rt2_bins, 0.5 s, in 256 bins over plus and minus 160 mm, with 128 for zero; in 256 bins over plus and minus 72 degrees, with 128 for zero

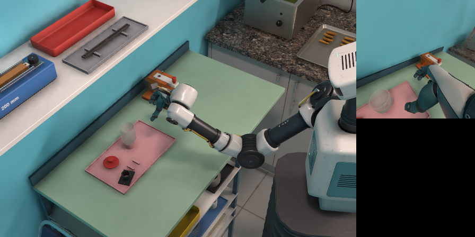R 600 -309 1066, 52 7 -85, 15 -99 1, 71, tips 15 3 125, 23 90 126, 6 89 125, -10 40 66, -21 39 59. Base. Camera 333 899 2244, 10 -70 -71, -99 -12 -2

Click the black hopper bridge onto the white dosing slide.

0 153 199 123 128 128 187 65 128 128 128 128 128 128 128 128 128 128 128 128 128 128 128 128 128 128
